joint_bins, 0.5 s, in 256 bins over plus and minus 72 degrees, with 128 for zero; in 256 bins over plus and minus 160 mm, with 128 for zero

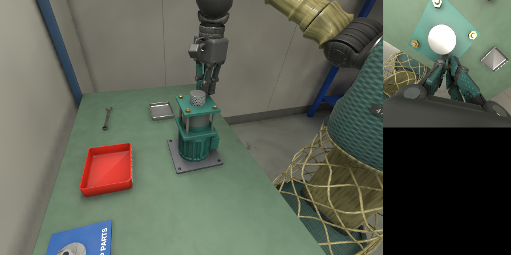R joints 139 57 46 123 -69 -78 -139, 598 -290 985, 0 0 -100, 20 -98 0, 8. Torso joints 549. Camera 869 151 1234, -37 -70 -61, -90 43 5

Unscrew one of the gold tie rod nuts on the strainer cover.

124 129 133 128 127 125 79 0 127
